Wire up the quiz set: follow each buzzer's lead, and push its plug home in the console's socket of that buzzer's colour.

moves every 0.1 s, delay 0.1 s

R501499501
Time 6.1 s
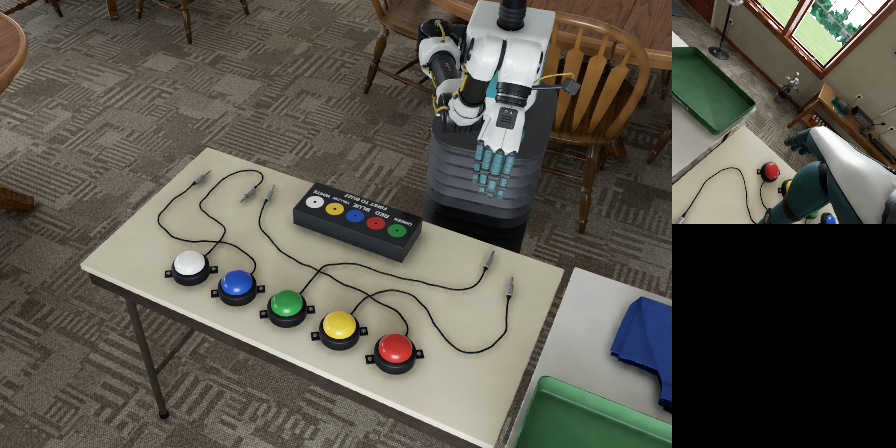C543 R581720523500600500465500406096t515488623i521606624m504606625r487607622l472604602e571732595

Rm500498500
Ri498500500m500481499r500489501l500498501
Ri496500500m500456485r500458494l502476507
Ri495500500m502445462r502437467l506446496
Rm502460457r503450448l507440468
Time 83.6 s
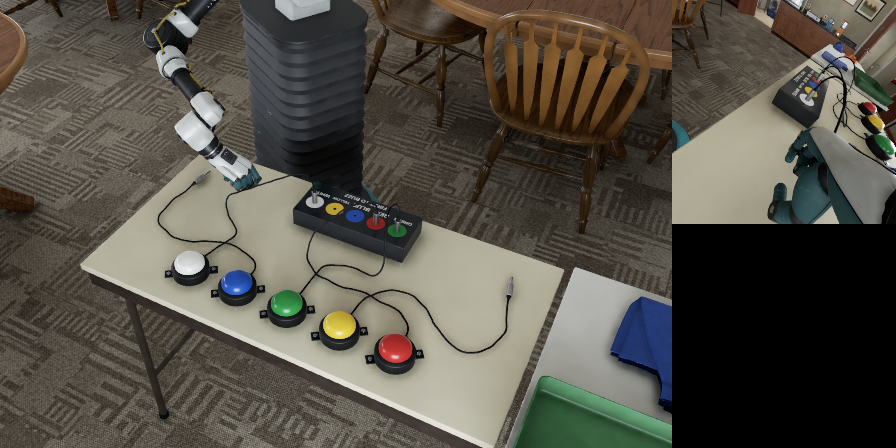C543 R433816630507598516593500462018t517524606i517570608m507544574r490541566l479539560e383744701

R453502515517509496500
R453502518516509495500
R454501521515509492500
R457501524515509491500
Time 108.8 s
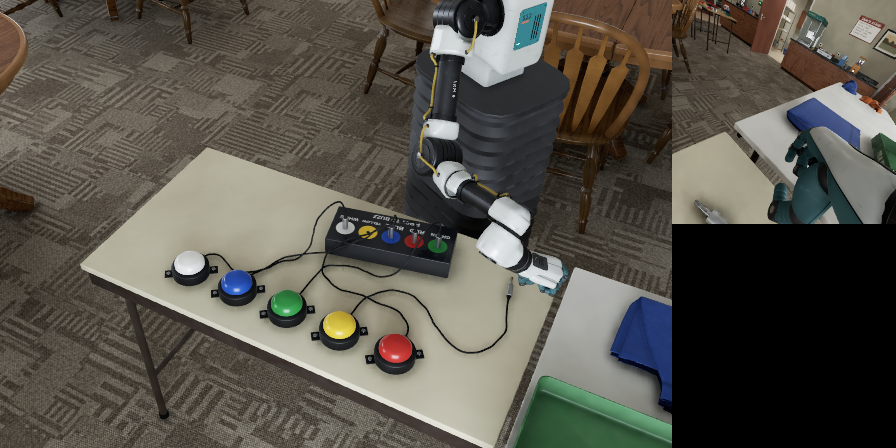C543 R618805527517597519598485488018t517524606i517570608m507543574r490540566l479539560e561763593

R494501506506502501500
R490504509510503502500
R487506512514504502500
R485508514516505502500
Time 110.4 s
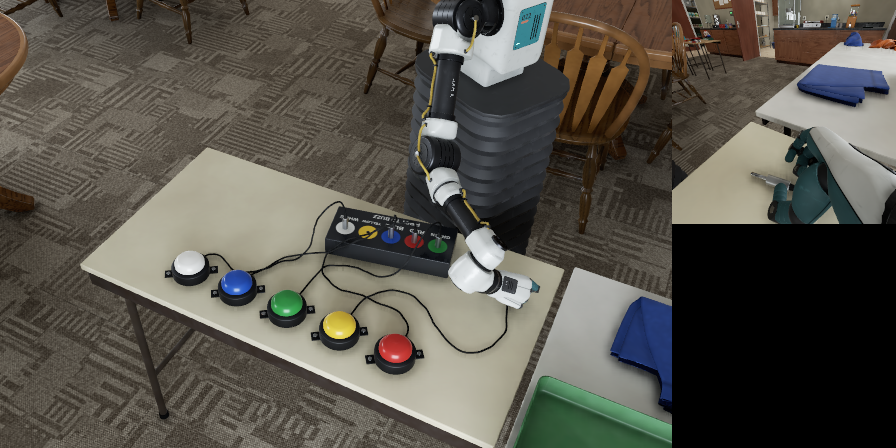C543 R606820538518581556596500470018t517524606i517570608m507543574r490540566l479539560e560762591

R498504503
R496510504499500500500
R496513503
R498512502
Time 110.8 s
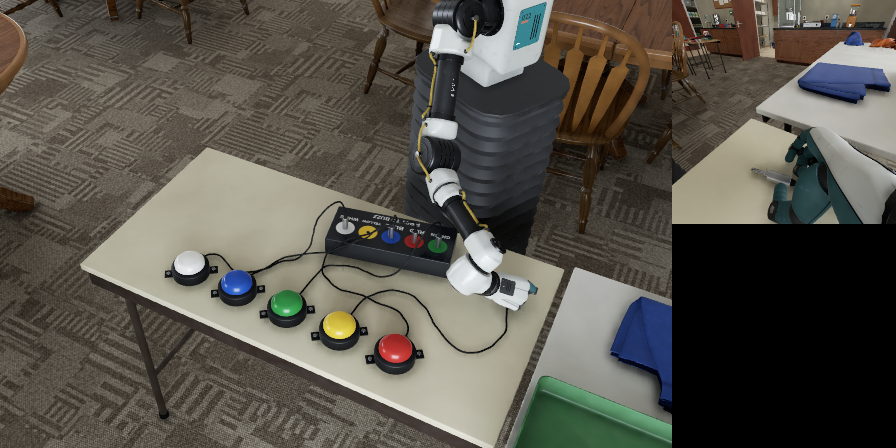C543 R605823539518581556596500470018t517524606i517570608m507543574r490540566l479539560e560762592

R500510501
R501508502t500501500
R501505501t500503499i500497499m500500499l500500499
R500503501t501502500i500498500m500501500l501500500
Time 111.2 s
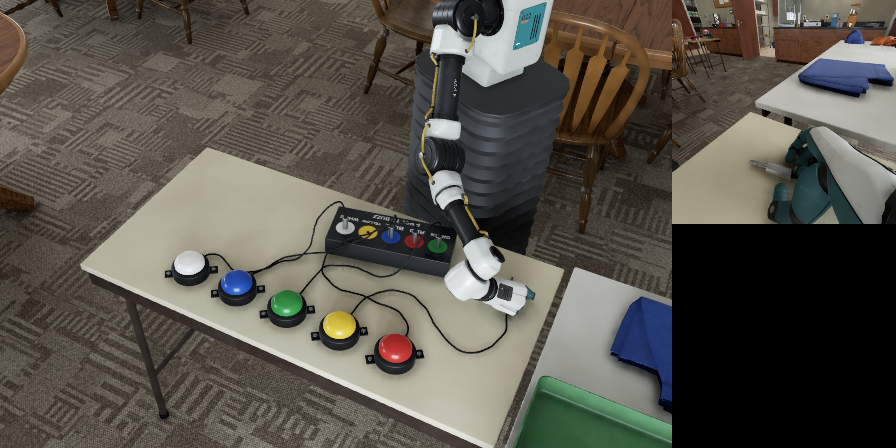C543 R605827539518581556596500470017t517524606i517570608m507543574r490540566l479539560e562761591

Rt500503499i500496499m500501500l500500499
Rt501507499i501494498m500500497r500500497l500500498
Rt501510497i502491496
Rt501507498i501494498m500500497r500500497l501500497
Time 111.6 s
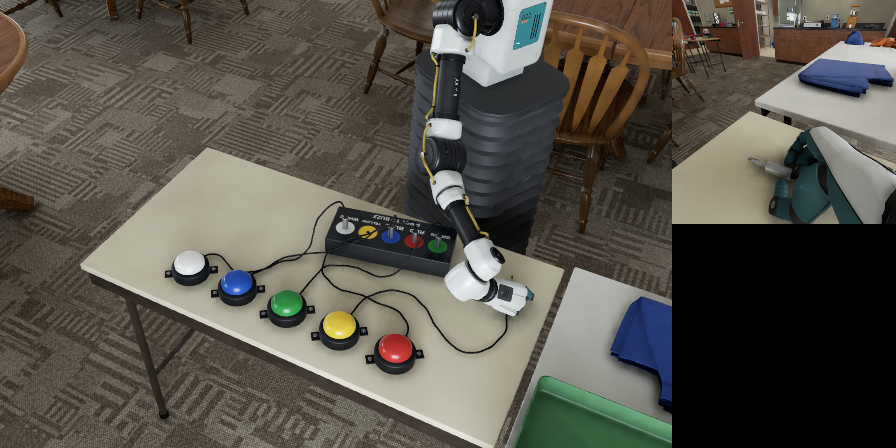C543 R605828539518582555596499471009t518530605i518564606m507544572r490540564l479539558e563761590

Rt500505498i500495499m500500497r500500497
Rt500505499i500495500m500500497l501501498
R499500503t500506499i501494499m500500497r500500497l500500498
Rt500507498i501493498m500500497l500500498
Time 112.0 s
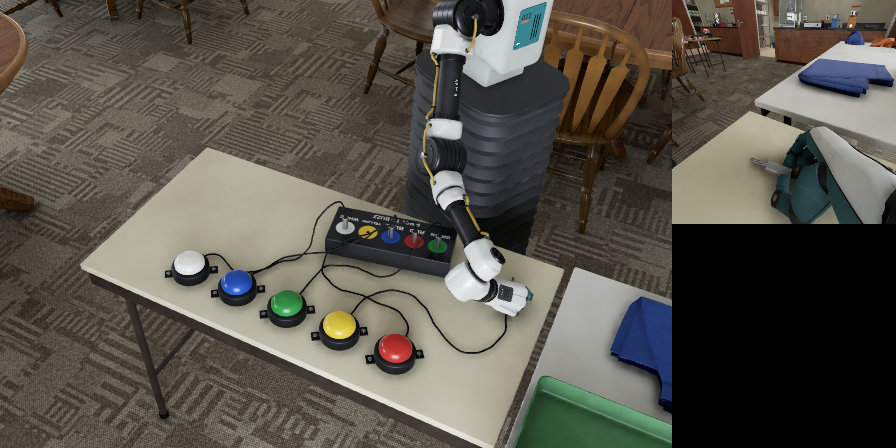C543 R605828538518582555596499471002t518534604i518560606m507544568r490540561l479540555e563761590

Rt501508497i502492497m500500497r500501497l500500498
Rm500500497l500501498
Ri501491497m500501498r500501498
Ri501491496r500501498l500501499
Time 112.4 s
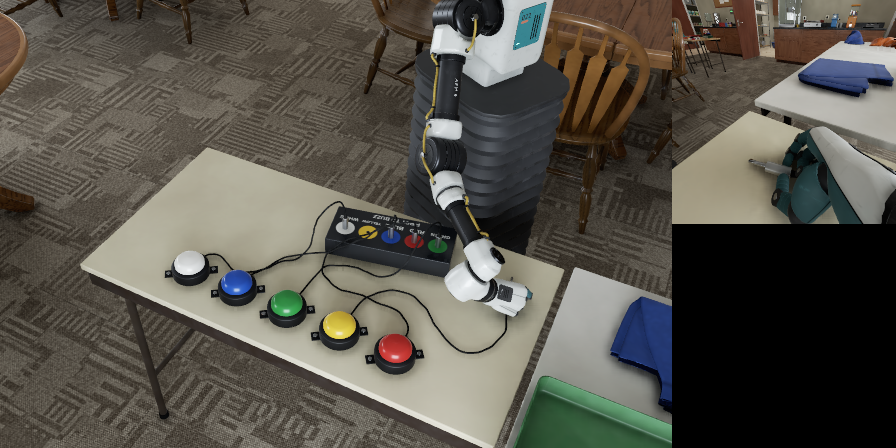C543 R605828538518581555596499471002t518535605i519560607m507544564r490541558l479540552e563761590

hold
hold
Rt500509497i501491496m500501499r499502499l500501499
hold
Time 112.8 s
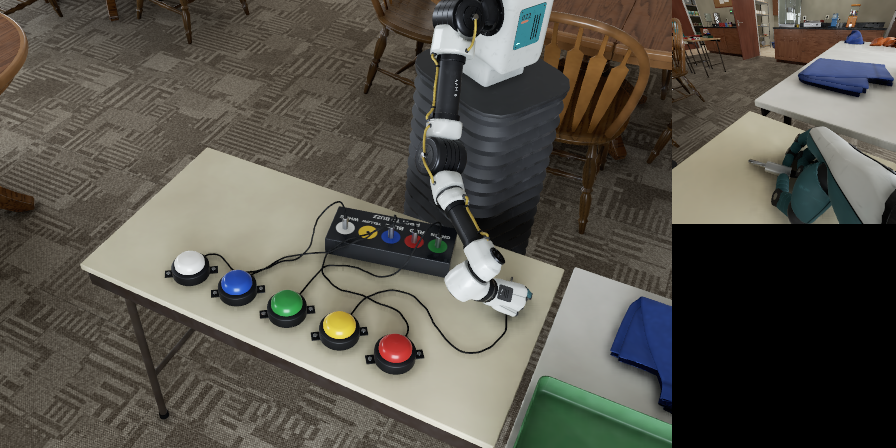C543 R605828538518581555596499471002t518535605i519560607m507545563r490541556l479541552e563761590

hold
hold
R500492501
R500483500499500500500
R500473498496500500500t501507496i502492496
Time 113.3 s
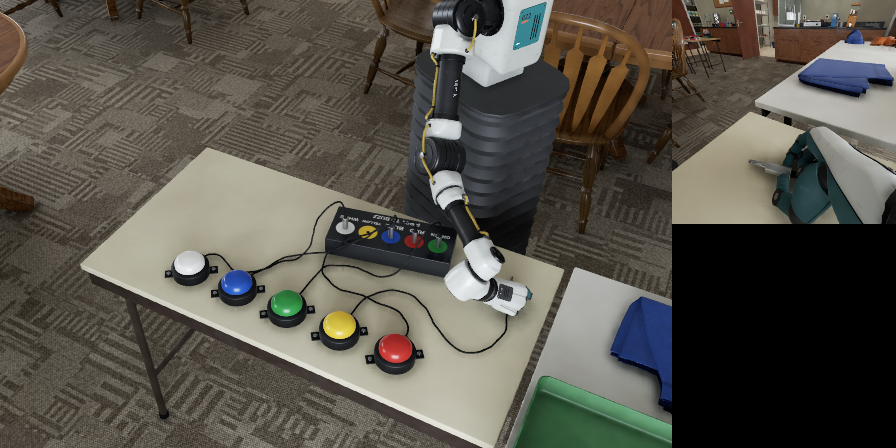C543 R605826539518581556596500471002t517536606i518560608m507546562r490543556l478542551e563761590

R500468498493499500500t501504498i501495498
R499464497490498501500t501503498
R499462496487498501500
R499460494484497501500
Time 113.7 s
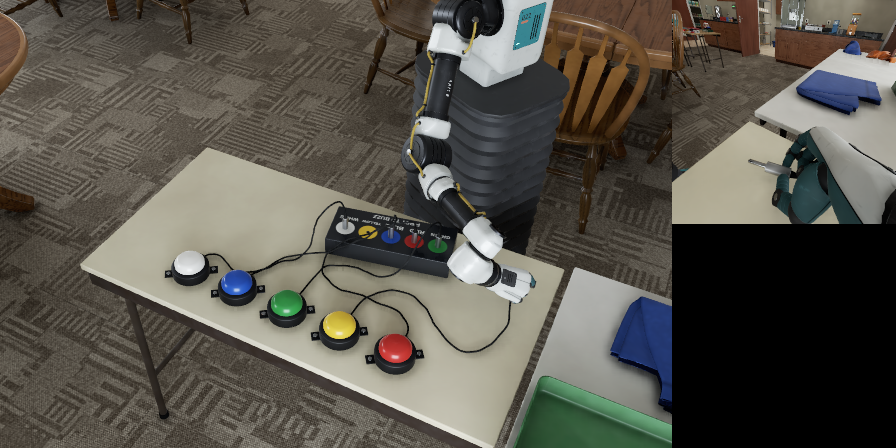C543 R604815537516587547596497472003t518535606i518560608m507546562r490543556l478542551e555762594

R499461493483497501500t500505498
R499462492482497501500t500504498
R498464492481497502500t500505498
R498466492481497502500t501506497i501494497
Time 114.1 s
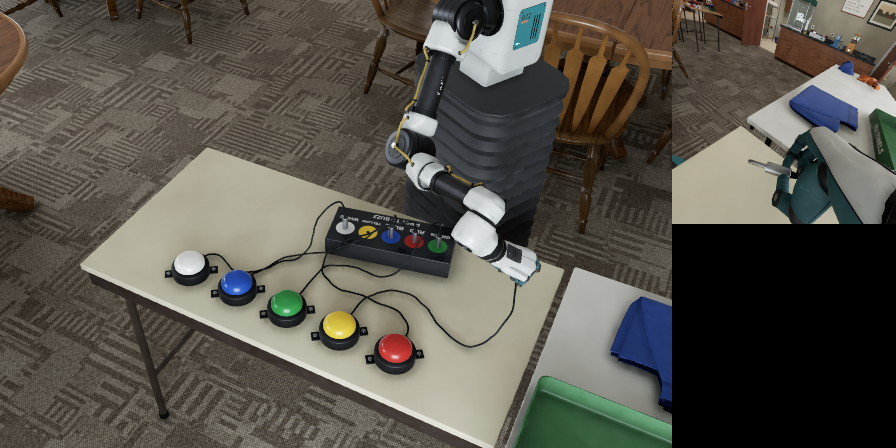C543 R604800533513596526597493477003t518535606i518559608m507546562r490543556l478542551e545761597

R498467492481497501500t501505498i501495498
R498468491481497501500t500504498i500496498
R498470491481497501500
R498471491481497502500i501496498
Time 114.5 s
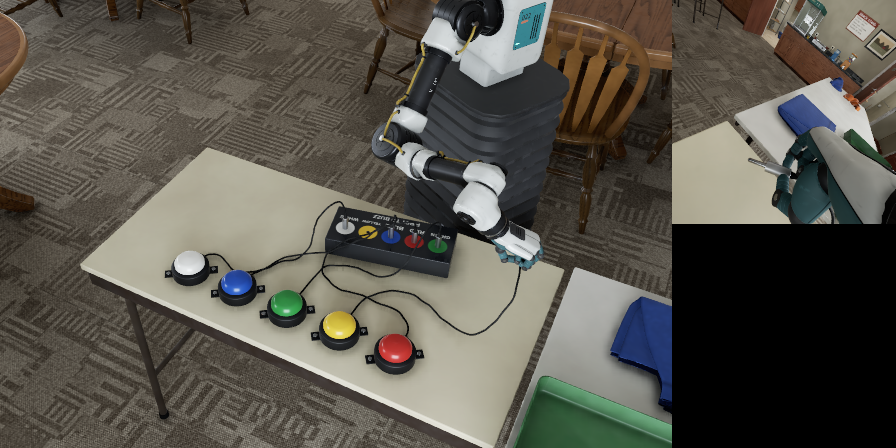C543 R602788528510599501598490483003t518535606i518559608m507546562r490543556l478542551e537757598

R498473492482497502500
R499475493484497501500
R499480494486497501500
R499485495490498501500
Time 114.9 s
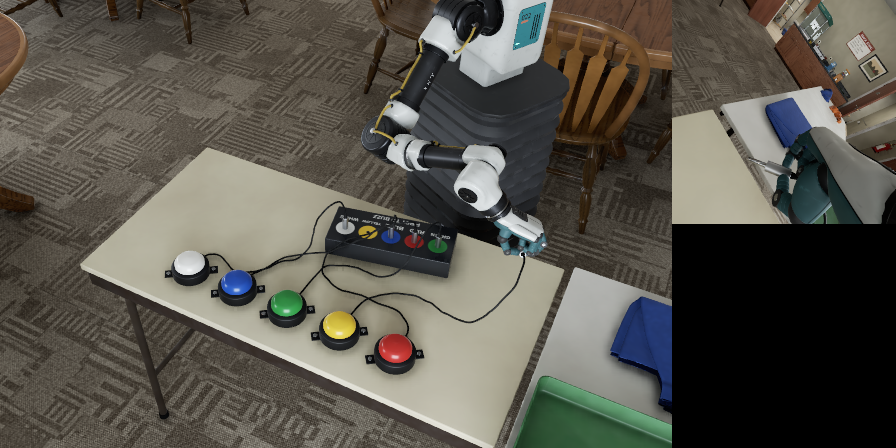C543 R601778524509597478599489490003t517535606i519559608m507546562r490543556l478542551e531753598

R500488496494499501500
R500492497497500500500
hold
hold
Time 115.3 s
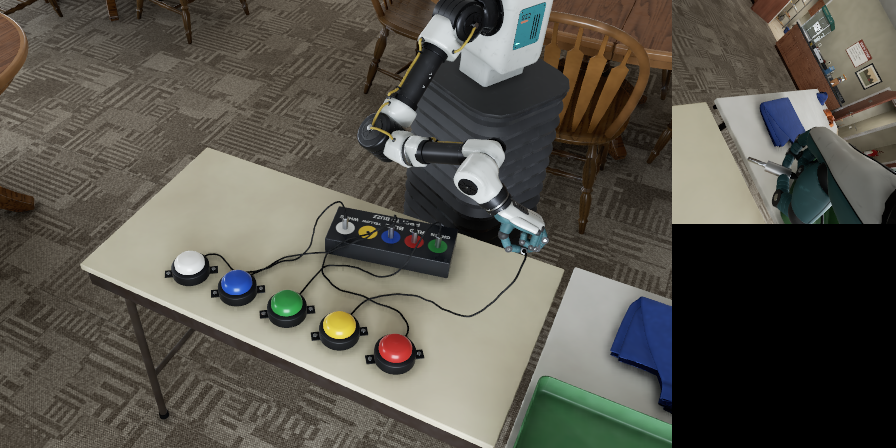C543 R601775521508595471599489492003t517535606i519559608m507546562r490543556l478542551e528751598

hold
hold
hold
R502500501
hold
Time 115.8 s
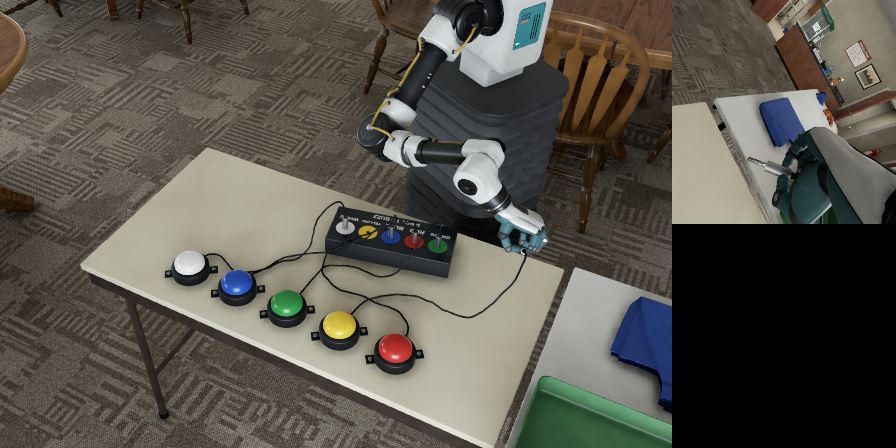C543 R601775521508595471599489492003t517535606i519559608m507546562r490543556l478542551e528751598

hold
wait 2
B500500499
B496501493
B490504480
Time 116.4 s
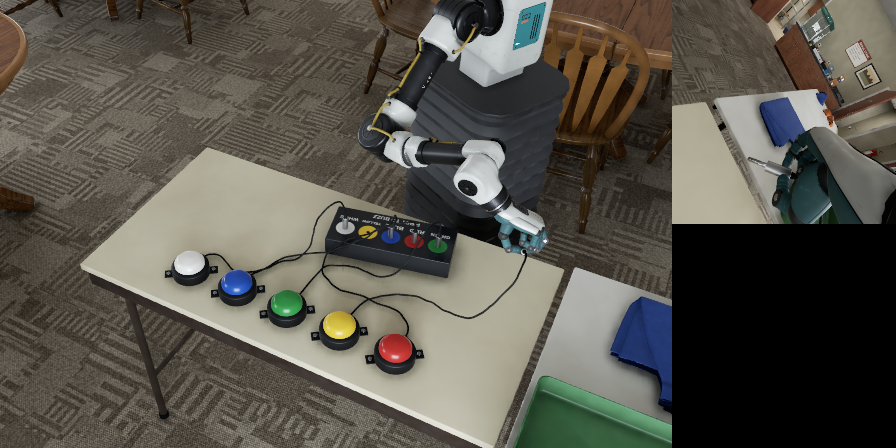C543 R601775521508595471599489491003t517535606i519559608m507546562r490543556l478542551e529751598

B482507465
B475510451
B469512440
B465513431
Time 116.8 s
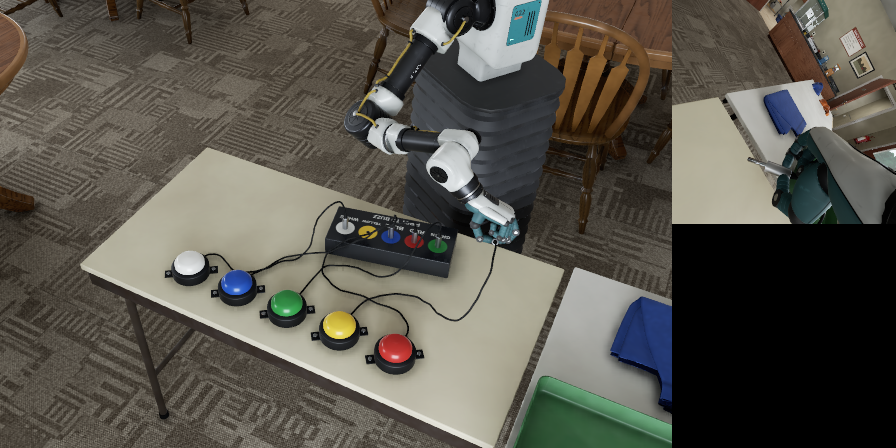C543 R583775532505595470597489481003t517535606i519559608m507546562r490543556l478542551e521751613

B463515426
B462516424
B462516424
B464514428
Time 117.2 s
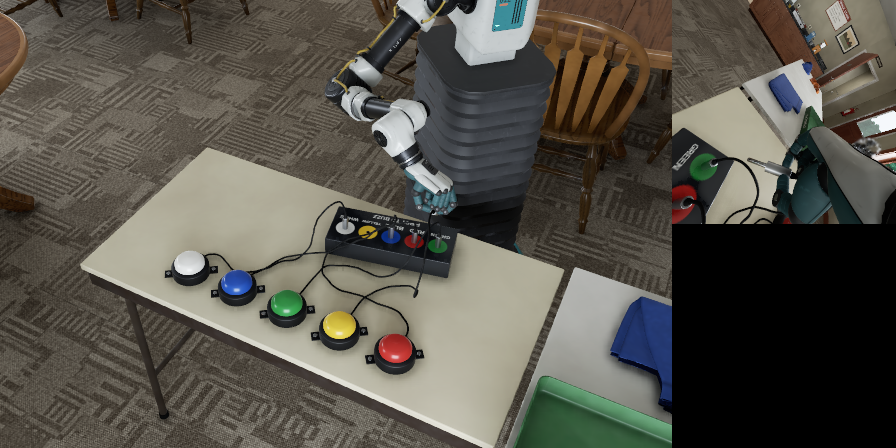C543 R552775557499595470591489460003t517535606i519559608m507546562r490543556l478542551e509752648

B468513436
B473511446
B480508459
B487505473
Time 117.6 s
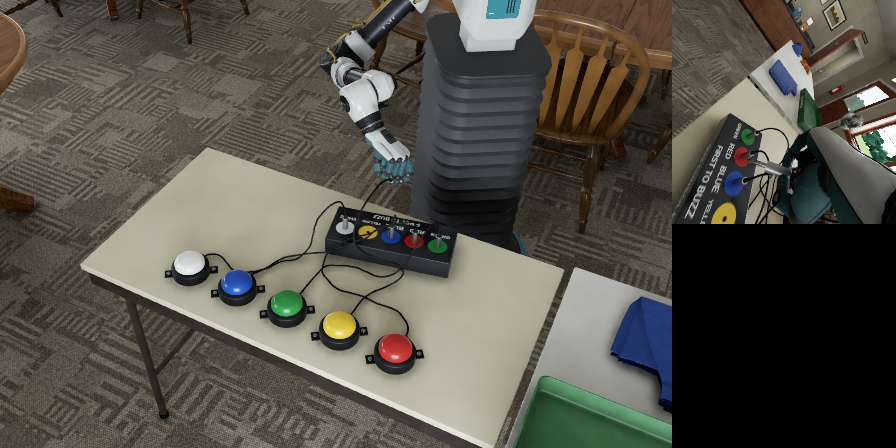C543 R531775584493595470583488445003t517535606i519559608m507546562r490543556l478542551e505751682

B494502488
hold
hold
B500500500
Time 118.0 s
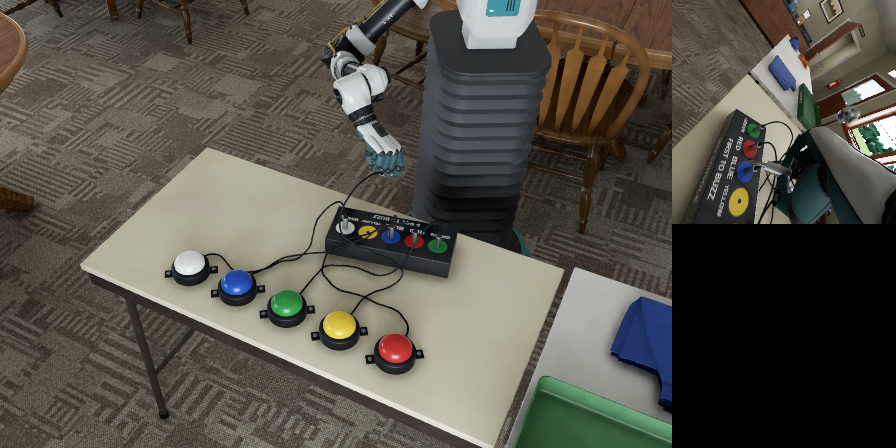C543 R528775588492595470581489442003t517535606i519559608m507546562r490543556l478542551e505752691

hold
hold
hold
hold
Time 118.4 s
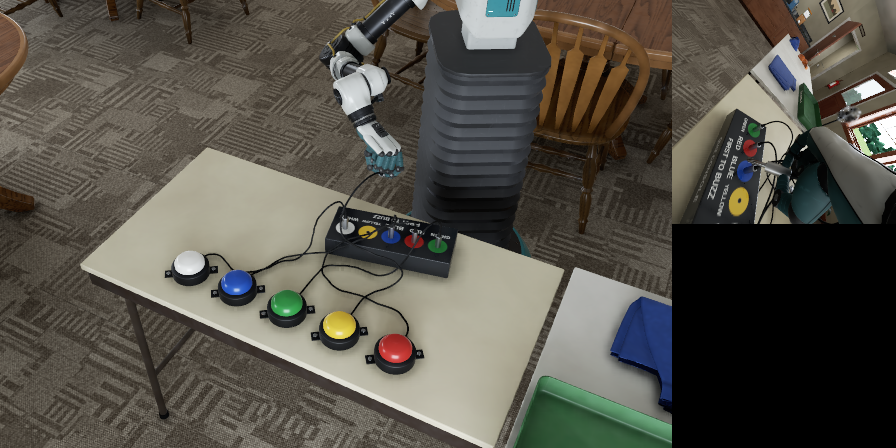C543 R528775588492595470581489442003t517535606i519559608m507546562r490543556l478542551e505751691

hold
hold
hold
hold
R500498497497499501500
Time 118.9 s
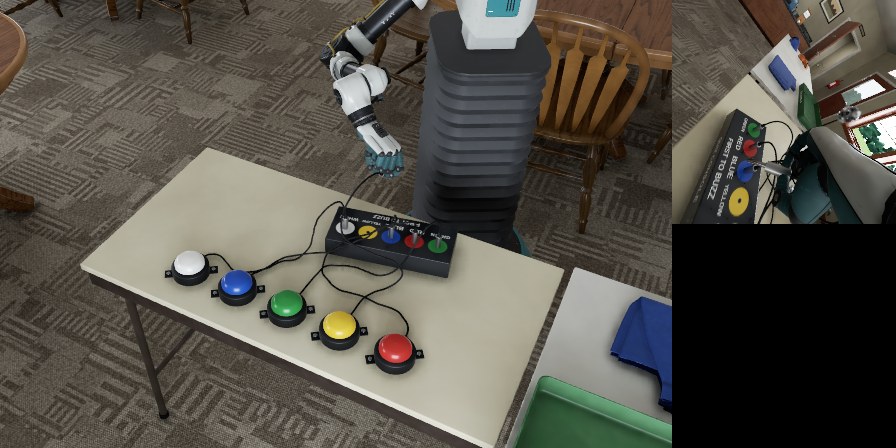C543 R528775588492595471581489442003t517535606i519559608m507546562r490543556l478542551e505751691

R500499495493497502500
R503506496489495504500
R508514500487494507500
R516525508486493508500
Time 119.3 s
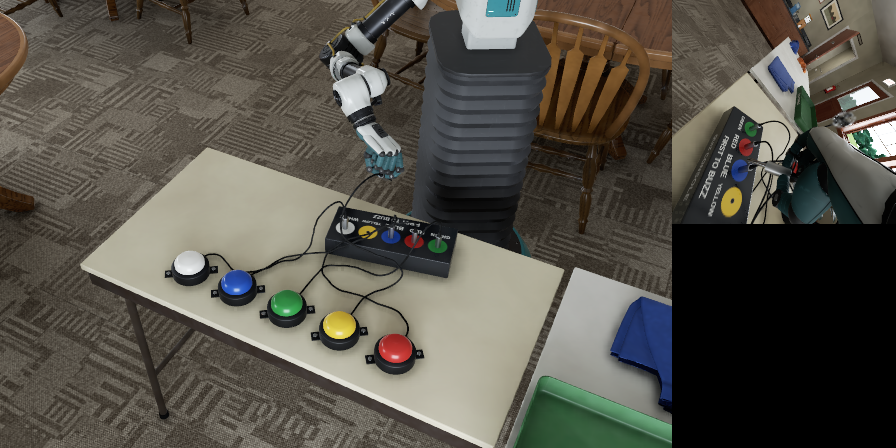C543 R528776586491592463583486446003t517535606i519559608m507546562r490543556l478542551e505752692

R522531516486492510500
R524535522487492510500
R522534523487493510500
R514530516486494510500
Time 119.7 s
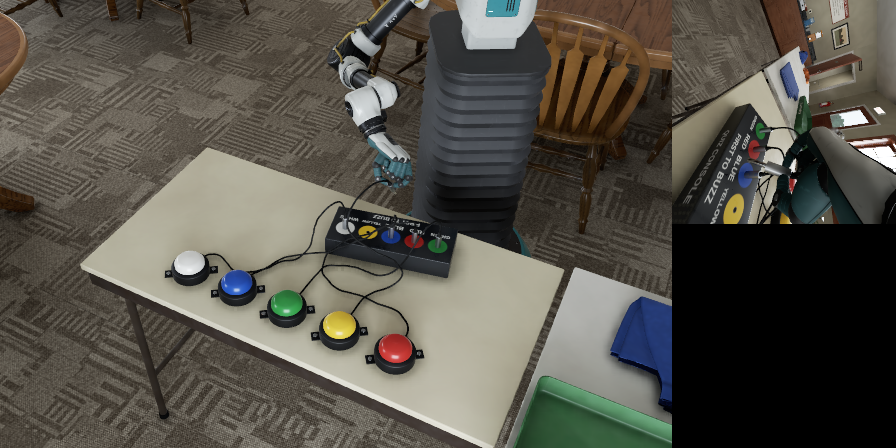C543 R534787591485582446589488457003t517535606i519559608m507546562r490543556l478542551e511760703

R504524505486494510500
R493517491486495509500
R485511480486497508500
R476505472485499508500
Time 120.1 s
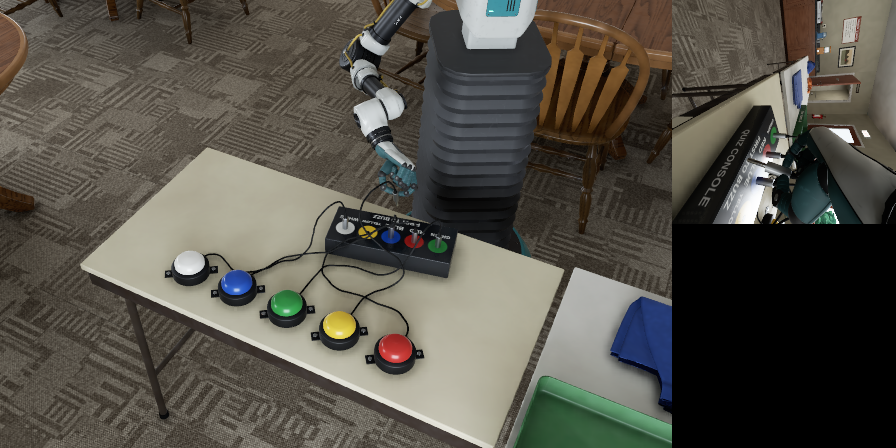C543 R536797593480568430594493466003t517535606i519559608m507546562r490543556l478542551e519766712

R471500469485500508500
R470497471487502507500
R473496478489503505500t501504498
R480498487492503503500t501504499
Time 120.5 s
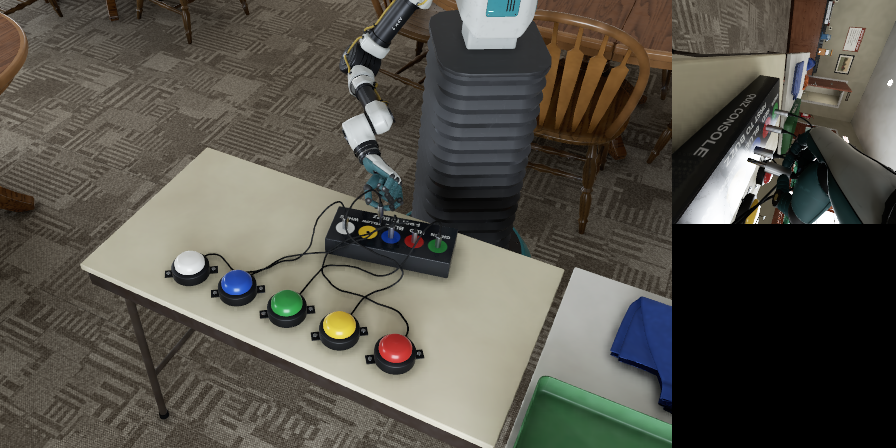C543 R525797581474551418594496467003t517535606i519559608m507546562r490543556l478542551e518765707

R487499495495502502500
R495500499
R499500501499500501500
hold
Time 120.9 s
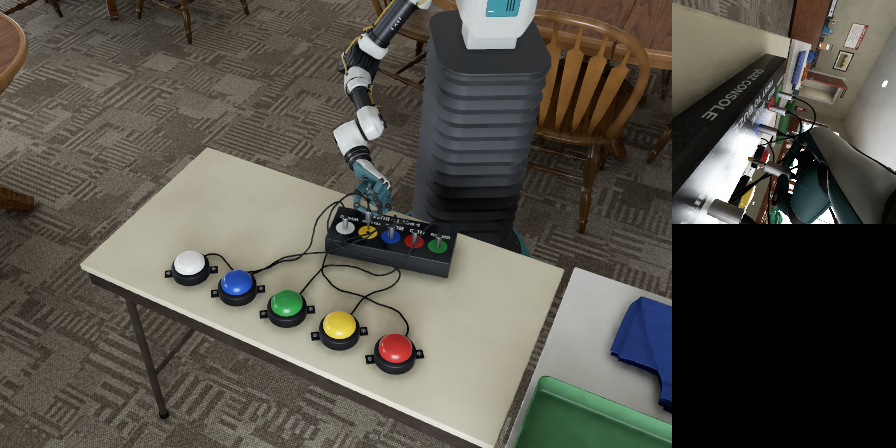C543 R519797578470544415594496465003t518535606i519559608m507546562r490543556l478542551e517764705

hold
R501498500
hold
hold
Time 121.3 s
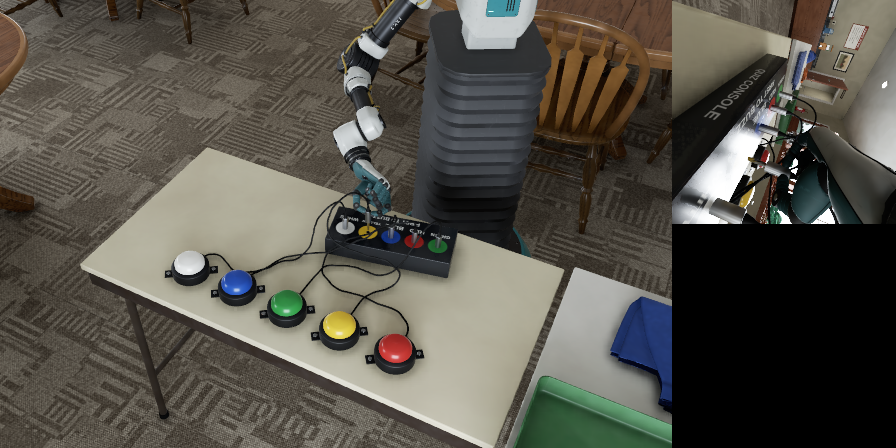C543 R519798578470544415594497465003t518535606i519559608m507546562r490543556l478542551e517764705

hold
R502500500501500502500
R503502500501500503500
R503503500
R502503500
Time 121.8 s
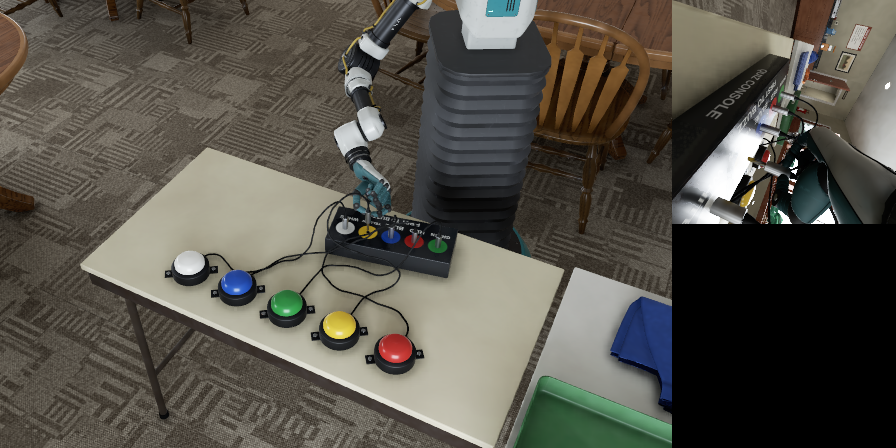C543 R519798578469544416594499465003t518535606i519559608m507546562r490543556l478542551e518765705

R501503500
R501503500
R501503500
R501502500
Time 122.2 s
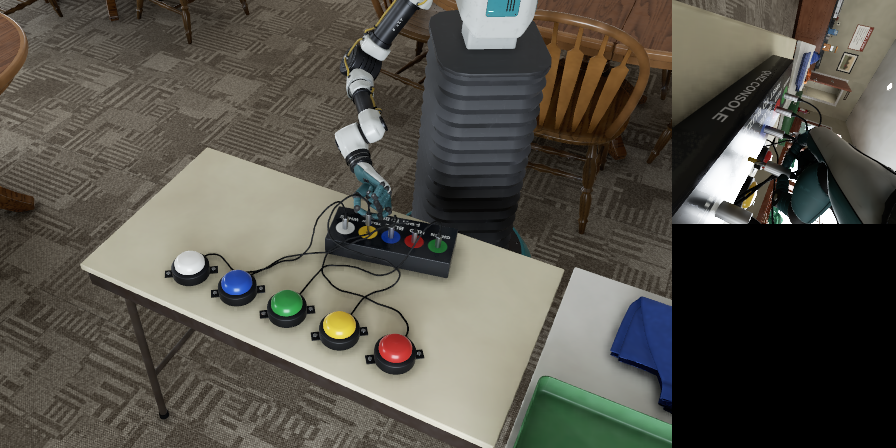C543 R519800578469544416594499465003t518535606i519559608m507546562r490543556l478542551e519766704

hold
hold
hold
R502501500t501505498
R502503500t501505497
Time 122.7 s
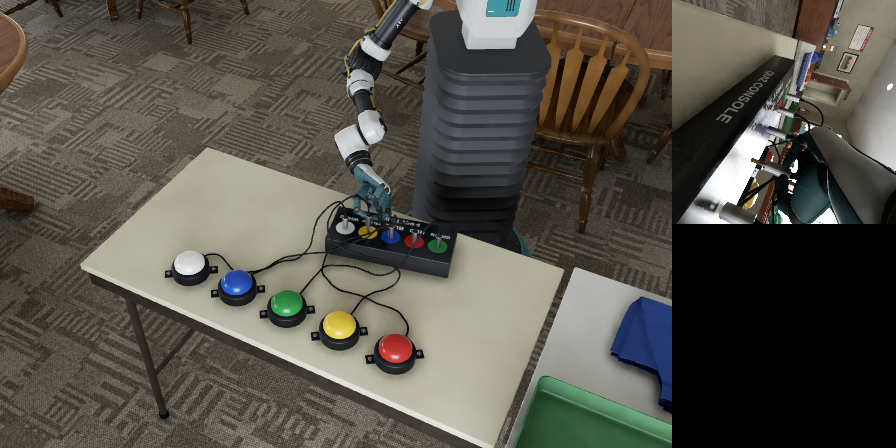C543 R519801578469544416594499465003t518535606i519559608m507546562r490543556l478542551e519766704

R502505500t501506497i501495497
R501505500
R501505501
R500505501i501494497
